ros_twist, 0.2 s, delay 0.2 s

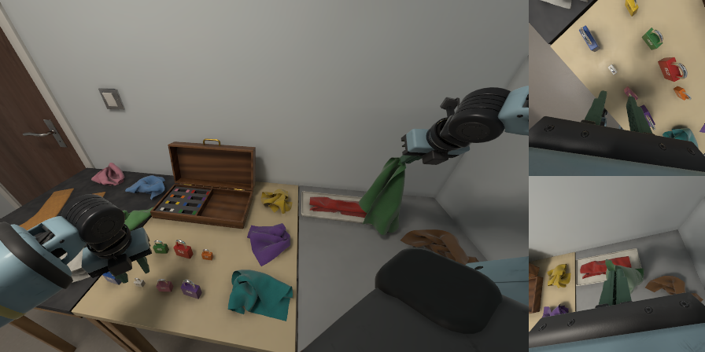R 351 -632 1132, 50 -40 -77, -63 -78 0, 2. L 547 88 928, 9 1 -100, 0 -100 -1, 36. Base. Head -31 34. Camera 151 -46 1401, 70 -43 -57, -52 -85 0

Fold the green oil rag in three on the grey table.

right_twist: {linear: {x: 0.000, y: 0.000, z: 0.000}, angular: {x: 0.00, y: 0.00, z: 0.00}}
right_gripper: {position: 0.003}
left_twist: {linear: {x: 0.000, y: 0.000, z: 0.000}, angular: {x: 0.00, y: 0.00, z: 0.00}}
left_gripper: {position: 0.036}
cmd_vel: {linear: {x: 0.000, y: 0.000}, angular: {z: 0.00}}
head: {pan: 0.00, tilt: 0.00}
